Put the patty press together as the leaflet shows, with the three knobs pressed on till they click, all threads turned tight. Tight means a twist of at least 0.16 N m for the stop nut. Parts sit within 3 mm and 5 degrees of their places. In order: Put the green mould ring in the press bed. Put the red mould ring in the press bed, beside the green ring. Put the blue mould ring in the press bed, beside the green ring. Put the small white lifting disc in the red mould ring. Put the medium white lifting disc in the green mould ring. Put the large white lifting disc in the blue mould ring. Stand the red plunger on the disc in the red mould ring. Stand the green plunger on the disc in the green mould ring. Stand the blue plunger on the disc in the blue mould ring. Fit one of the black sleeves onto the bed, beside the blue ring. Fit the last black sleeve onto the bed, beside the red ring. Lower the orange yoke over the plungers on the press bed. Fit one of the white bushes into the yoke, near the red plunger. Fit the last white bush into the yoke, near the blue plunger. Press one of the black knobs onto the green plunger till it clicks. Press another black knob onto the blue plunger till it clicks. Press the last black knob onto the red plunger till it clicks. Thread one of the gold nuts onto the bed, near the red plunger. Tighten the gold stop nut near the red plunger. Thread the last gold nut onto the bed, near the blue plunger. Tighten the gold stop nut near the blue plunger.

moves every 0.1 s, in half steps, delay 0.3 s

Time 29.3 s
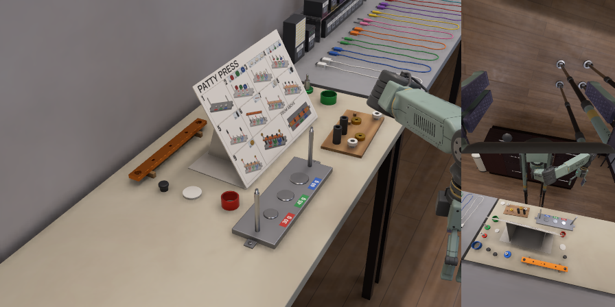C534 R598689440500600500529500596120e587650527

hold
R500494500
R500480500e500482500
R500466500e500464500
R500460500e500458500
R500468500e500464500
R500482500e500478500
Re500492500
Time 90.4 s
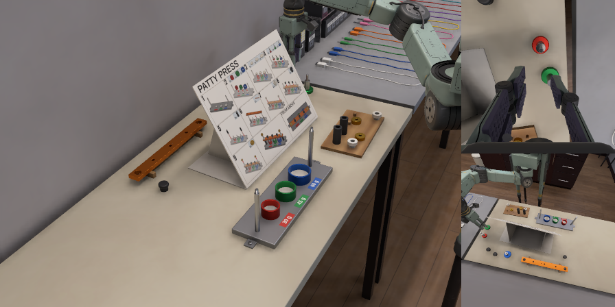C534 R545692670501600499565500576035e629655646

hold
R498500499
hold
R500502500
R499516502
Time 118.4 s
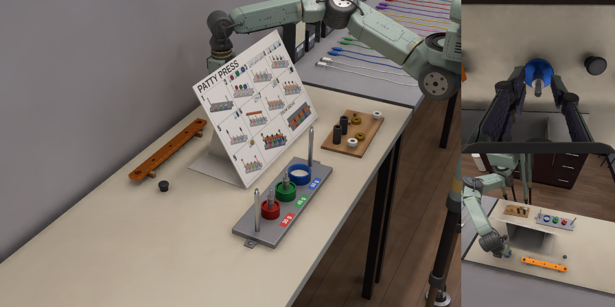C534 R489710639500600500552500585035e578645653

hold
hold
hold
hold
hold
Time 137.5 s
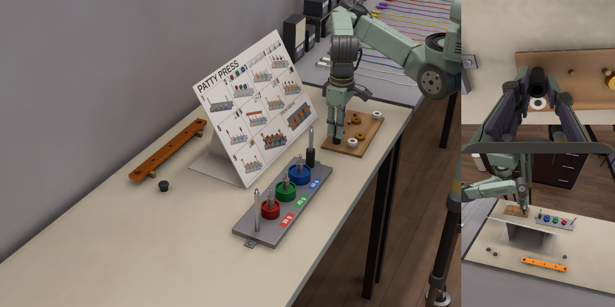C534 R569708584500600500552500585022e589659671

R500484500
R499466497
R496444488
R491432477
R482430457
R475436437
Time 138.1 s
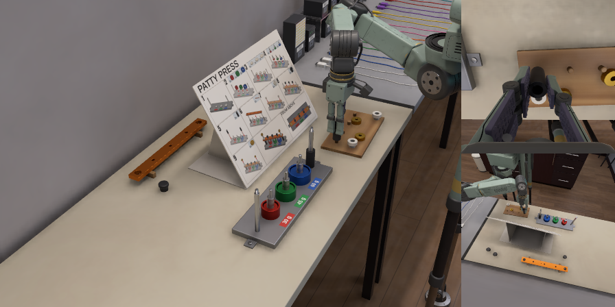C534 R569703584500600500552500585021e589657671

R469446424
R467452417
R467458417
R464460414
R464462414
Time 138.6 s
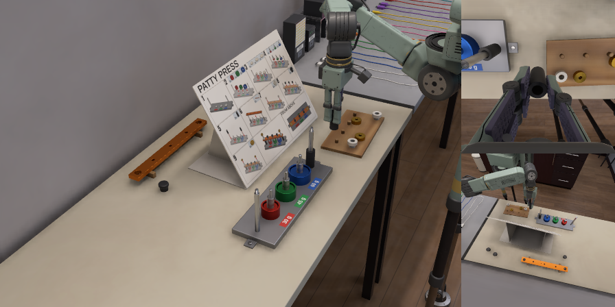C534 R564687571500600501552499585021e581646657

R466466416
R466468416
R467476423e469506418
R476492444e473518441
R484506464
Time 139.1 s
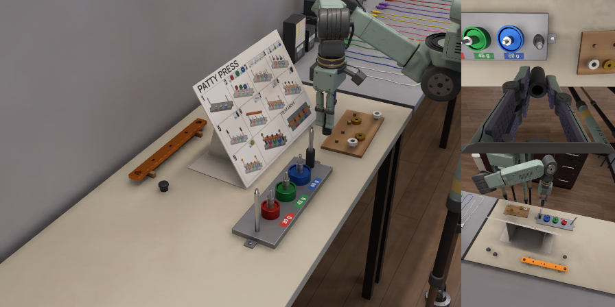C534 R555676549501600501552499585021e572638634

R493506485
hold
hold
hold
hold
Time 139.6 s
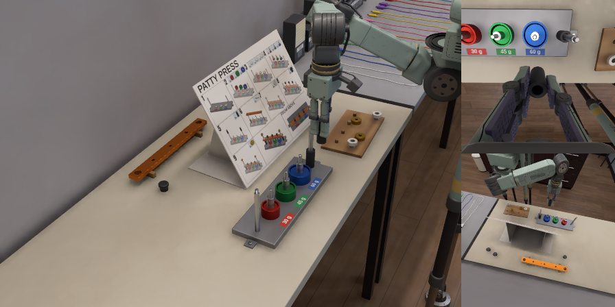C534 R550674535500600500552500585021e567639620

B500501500
B501504500
B504511500
B507519500
B510526500
B512531500
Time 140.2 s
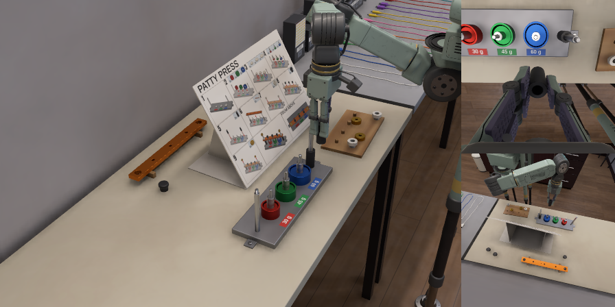C534 R550674535500600500552500585021e567639620

B514536500
B515539500
B515540500
B514539500
B513536500
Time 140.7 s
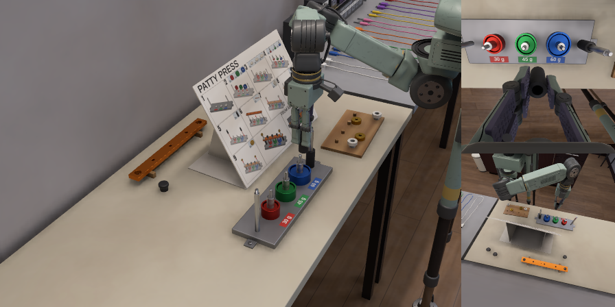C534 R538674526500600500552500585021e555639611

B512532500
R500500500 B511527500
B508521499
B505514500
hold
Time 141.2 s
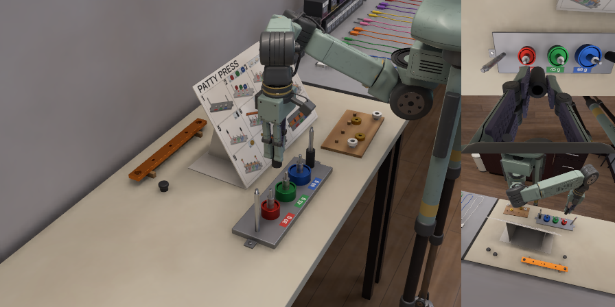C534 R520674511500600500552500585021e538639597

hold
hold
hold
hold
hold
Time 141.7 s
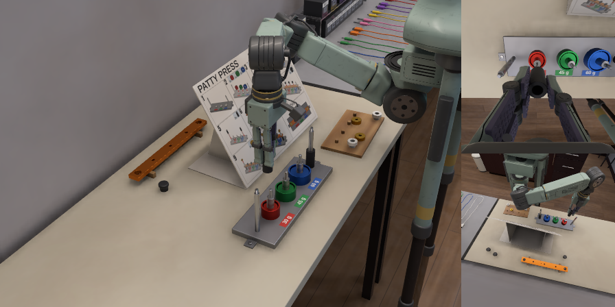C534 R515674508500600500552500585021e533639593

hold
R498486495
R494472487
R486468465
R476474446
R472488434
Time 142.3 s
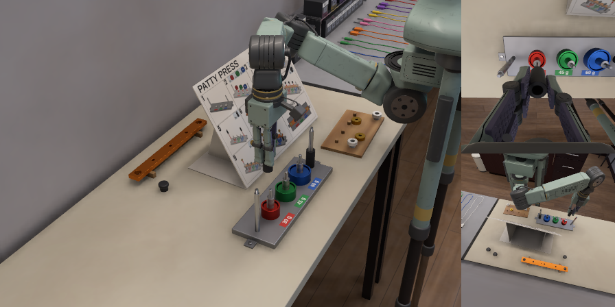C534 R515673508500600500552500585021e533639592

R473502436
R483516461
R493522485
R499516497
R500508500
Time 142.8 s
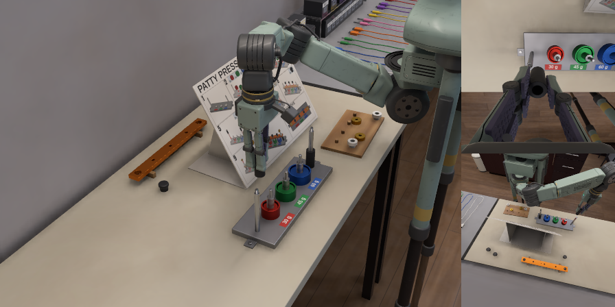C534 R510668496501600501552499585021e532637576

hold
hold
hold
hold
R499500502
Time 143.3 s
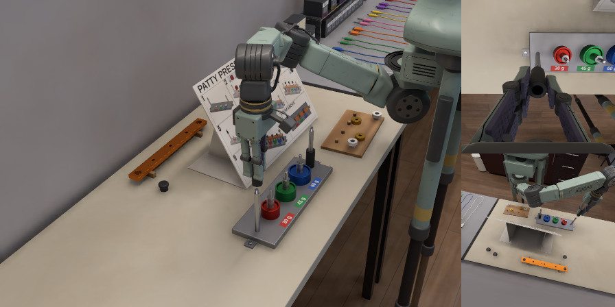C534 R509672492500600500552500585021e531639575

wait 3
R499514502
R499530502
R499538502
R500540500
R500550500
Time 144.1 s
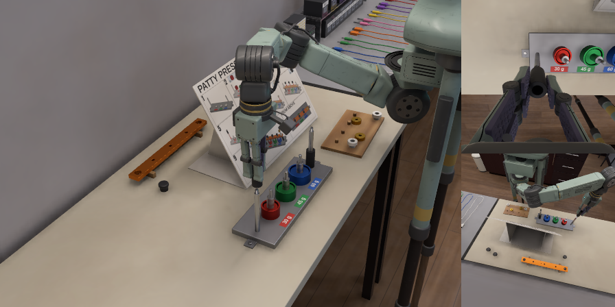C534 R509674493500600500552500585021e531639576

R500564500
R500578500
R500584500
R500576500
R500564500
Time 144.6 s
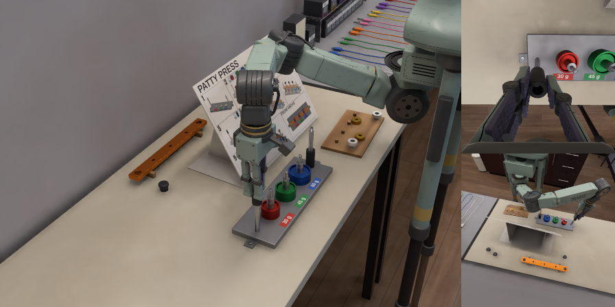C534 R508688493500600500552500585021e529645579

R500546500
R500532500
R500514500
hold
hold
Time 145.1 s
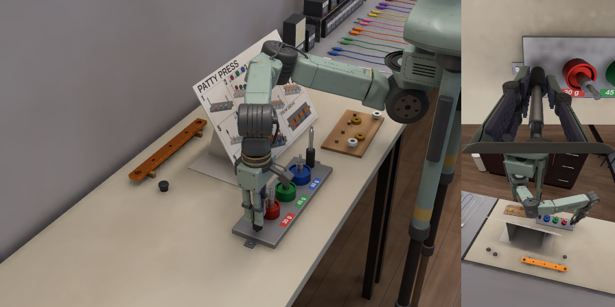C534 R508705493500600500552500585021e525653581

R500500500500500500510
R500500500500500500509
hold
hold
R500496500
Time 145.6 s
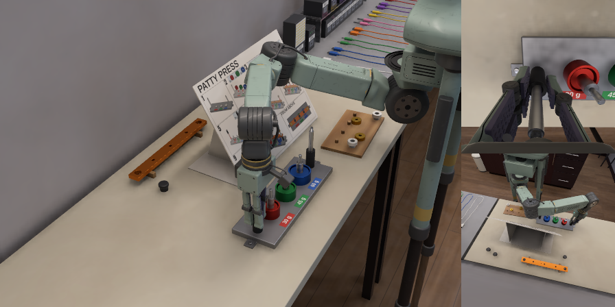C534 R508706493500600500552500585023e525654581

R500476500
R500454500
R500436500
R500428500
R500424500
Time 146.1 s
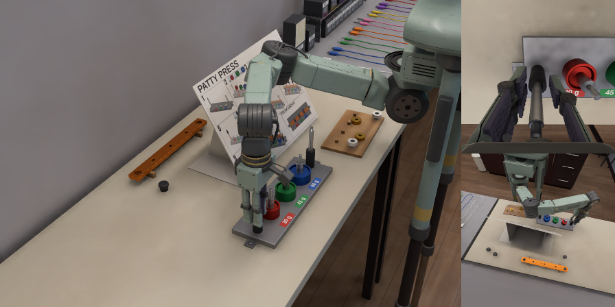C534 R508703493500600500552500585031e526653581

R499426504500502500521
R483430517500510500500
R463440535500518500500
R441462554500526500500
R428480565500532500500
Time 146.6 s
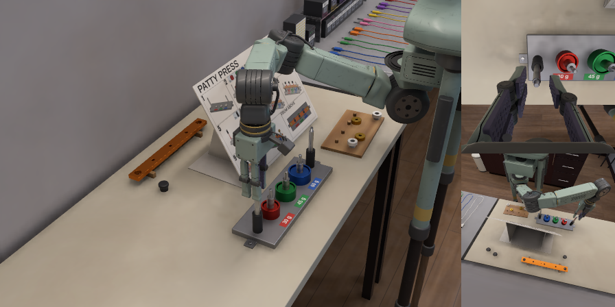C534 R508685493500600500553500585032e529645579

R425494568500534500500
R431498563500536500500
R434500560502536501500
R437500557502536501500
R438500556499536502500
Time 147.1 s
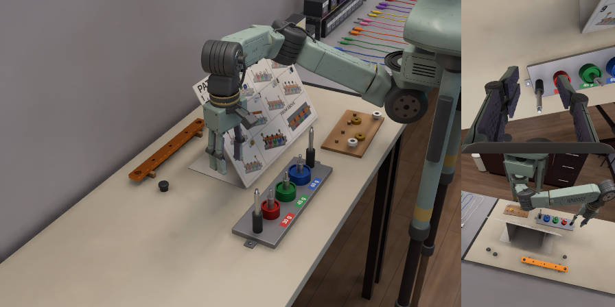C534 R491676509500600499574500567052e531641585

R440502556499538502500
R443500555502536501500
R445500554502536501500
R447500555500536500500
R448500557500536500500
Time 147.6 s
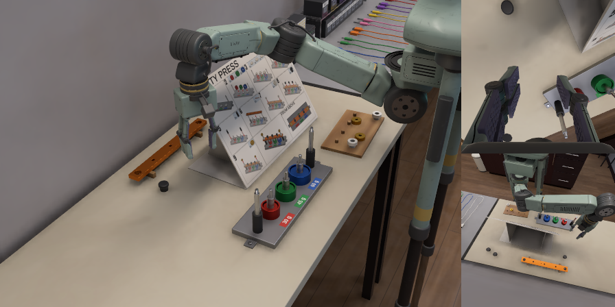C534 R475676524500600499592500539052e531642590

R447500559502536501500
R452500559501536503500
R455500562499536502500
R455500566499536502500
R460500572502536501500
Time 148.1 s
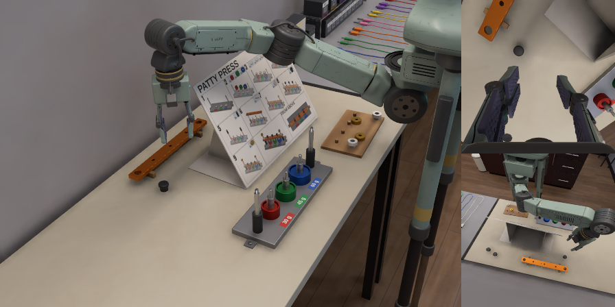C534 R460676539501600500600499506052e530643589

R466500579502536501500
R478500586500536500500
R489500596500536500500
R499504598500532500500
R506510592502528501500
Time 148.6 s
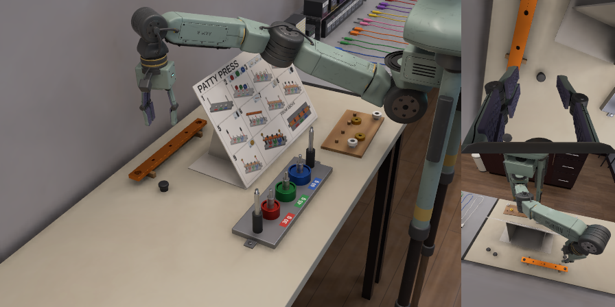C534 R450676559500600500596500472052e530644589

R505520566502522501500
R503526537500512500500
R501520513500504500500
R500508504
hold
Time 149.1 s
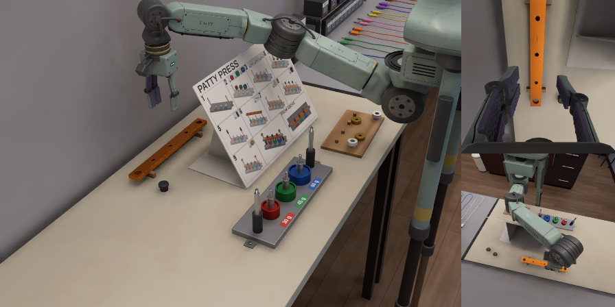C534 R450678580500600500586500450052e533645603

hold
hold
Re504484495
Re509474493
Re511470489
Re511472489
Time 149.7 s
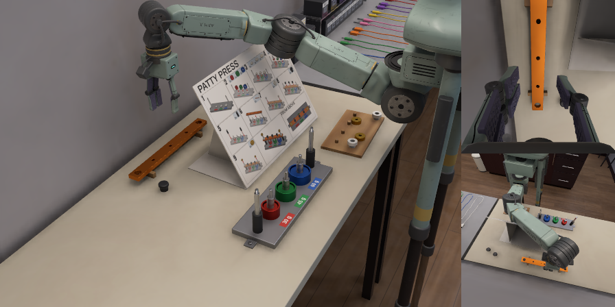C534 R450681582500600500586500448052e533646606

Re509472486
Re509476486
hold
hold
hold
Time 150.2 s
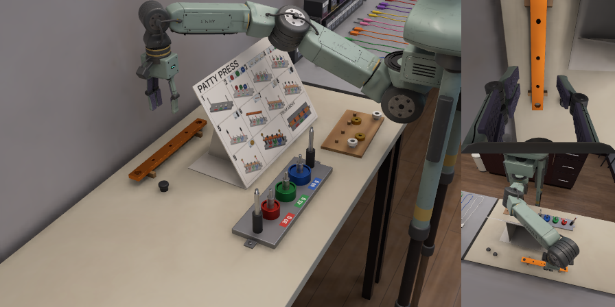C534 R450681581500600500586500448052e536638603

hold
Re503490493
hold
hold
hold
R499504502
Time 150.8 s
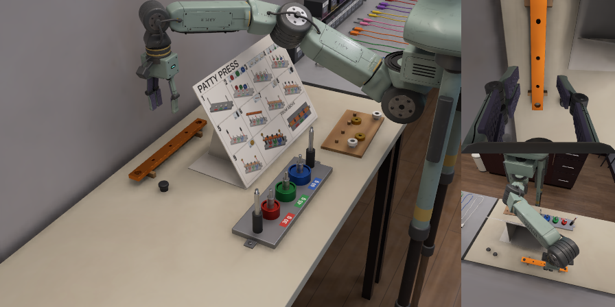C534 R450681582500600500586500448052e537636602

R500526500
R502550501e496522533
R499560502e493536540
R499560502e492540538
R500560500e496532528
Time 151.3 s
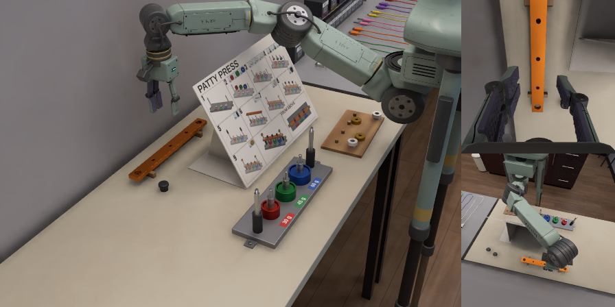C534 R450684581500600500586500448052e537636602

R500556500e497524520
R500534500
hold
hold
hold
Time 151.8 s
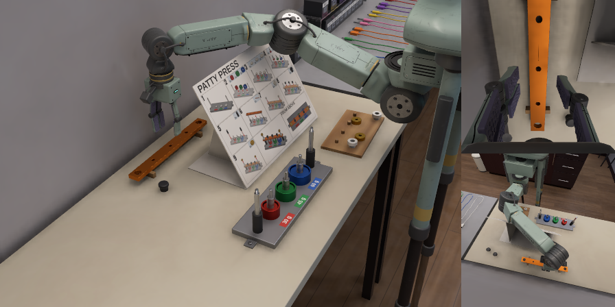C534 R450700582500600500586500448052e536645611

hold
R500500500e503486493
Re506474485
Re508468479
Re509468478
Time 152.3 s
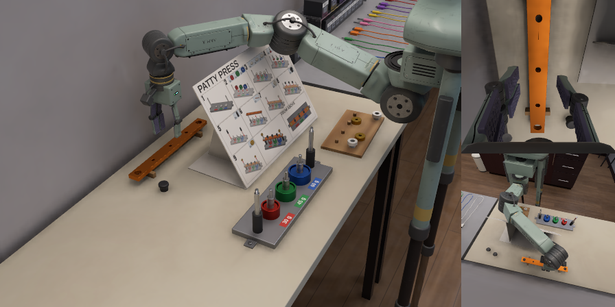C534 R450700582500600500586500448052e535645611

Re507470477
Re507472477
hold
hold
hold
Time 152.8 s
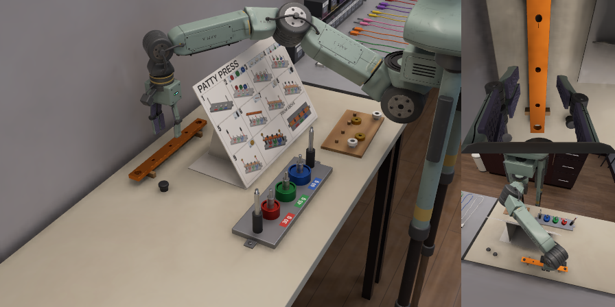C534 R450700582500600500586500448052e537638606

hold
hold
R500520500
R502542501e495520518
R499550502e493530525
R500546500e491532524
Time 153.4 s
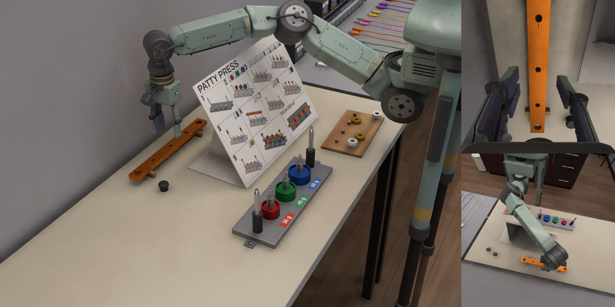C534 R450700582500600500586500448052e538636604

R500528500
hold
R500500500
hold
hold
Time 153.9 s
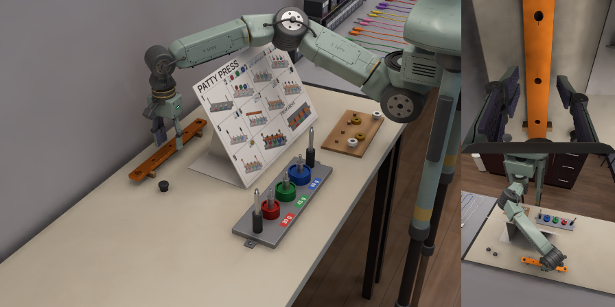C534 R450711582500600500586500448052e536642609

Re501492492
Re503482482
Re503476475
Re503480480
hold
hold
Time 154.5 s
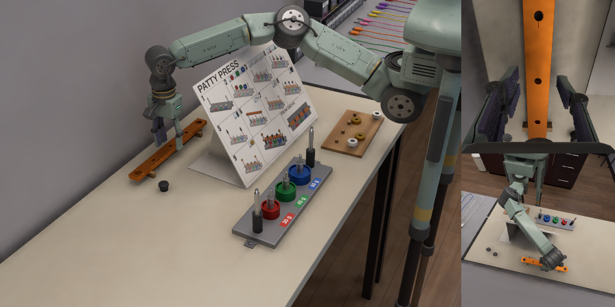C534 R450711582500600500586500448052e537640607

hold
R500512500500502500500
R500520500500502500460
R500516500500502500460
R500506500500500500460
R500500500
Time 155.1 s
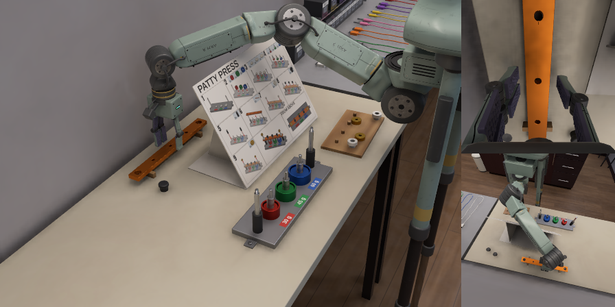C534 R450711582500600500585500448052e537638605

hold
hold
hold
R500500500500500500460
R500500500500500500461
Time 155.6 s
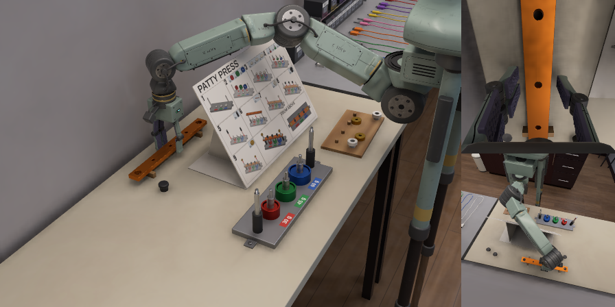C534 R450713582500600500585500447051e537639605

hold
hold
hold
hold
hold
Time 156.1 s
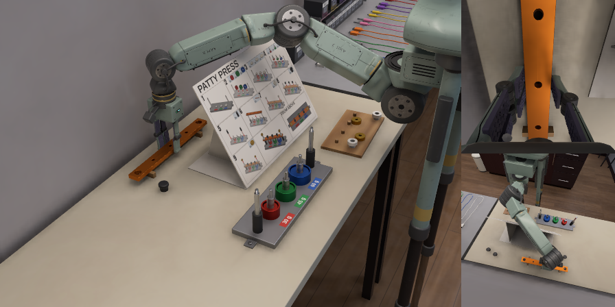C534 R450713582500600500585500447034e537639605

R500480500e499504508
R500458500e502504511
R500430500e502504511
R501408498e500504506
R500394500e496504500
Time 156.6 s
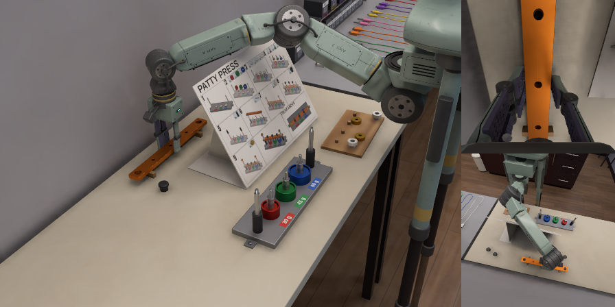C534 R450713582500600500585500448033e537639606

R500392500e492504488
R501394492500498500500
R503396480500494500500
R509400460500490500500
R514410446501486503500
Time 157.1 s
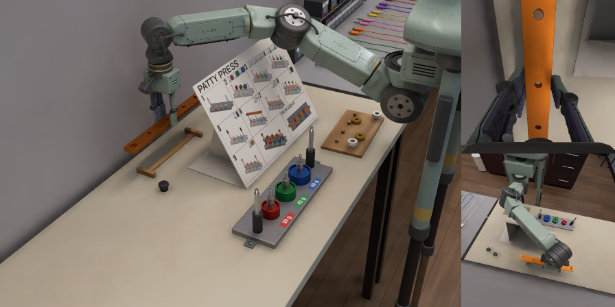C534 R450689582500600500585500447033e536640607

R516418435501482513500
R517422434501482524500e522468515
R520428437504484529500e521484536
R521432435503486531500e519490535
R523438434502488529500e517490524
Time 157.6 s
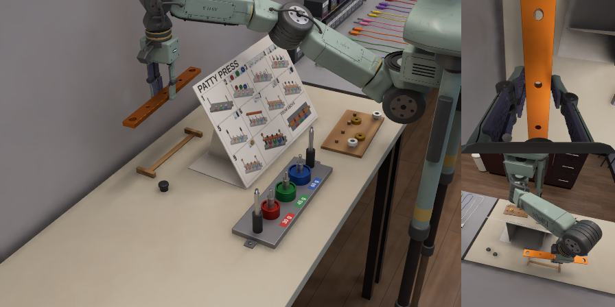C534 R452666572498600500589502455033e537633595

R527444435501488524500e510492512
R530452439502490518500e503496499
R532460437502492511500e499496485
R539468438502494505500e497496475
R547474439e496496477
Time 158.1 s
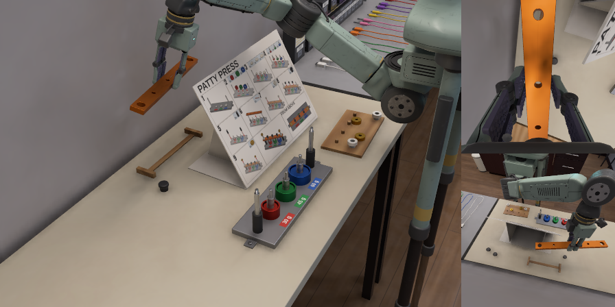C534 R459647554470595501591529469033e541629602

R556488444e498498489
R559504452498502499500e502500501
R564518460496506499500
R566528472495510496500
R567536487495514490500
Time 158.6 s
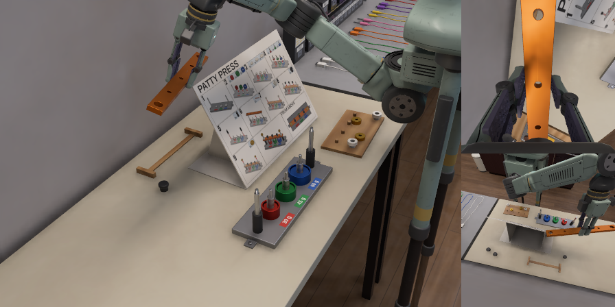C534 R468639539464593501590534473033e541628597

R568542502496514483500
R573550515494516476500
R577556527494516470500
R579558539497516469500
R580556548497514469500
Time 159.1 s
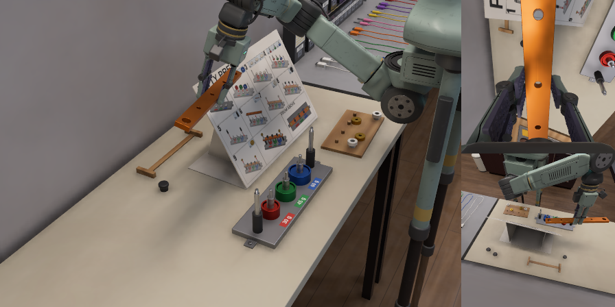C534 R488648531470595501589528463033e542629604

R577550551497514473500
R569544548499510480500
R554532538501506487500e523512547
R537522527501504492500e521502534
R518510515
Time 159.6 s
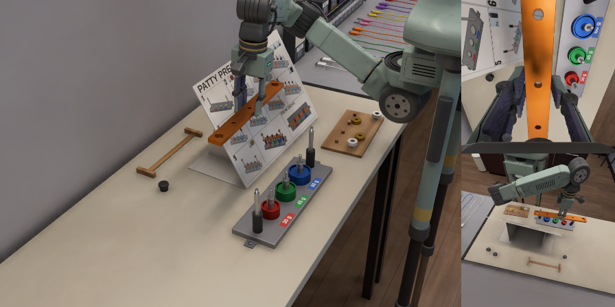C534 R508662542494600500586505450033e544637619

hold
R500498500
hold
B499500500
B492500500
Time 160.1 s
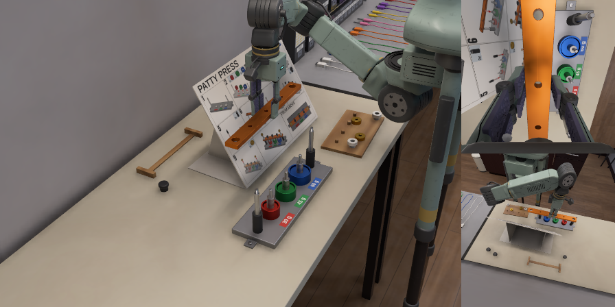C534 R517668548500600500585500447033e548638626

B478499500
B463499501
B451499501
B443499501
B440499500
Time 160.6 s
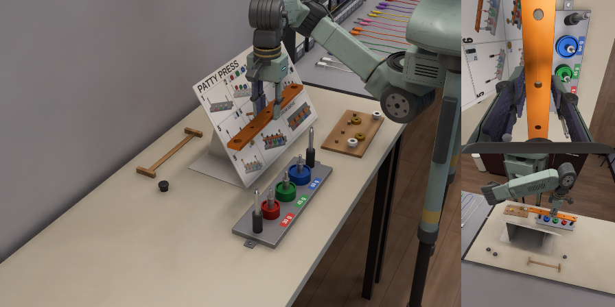C534 R519668546501600500585499447033e551639624

B442500501
B450500501
B461499501
B476499500
hold
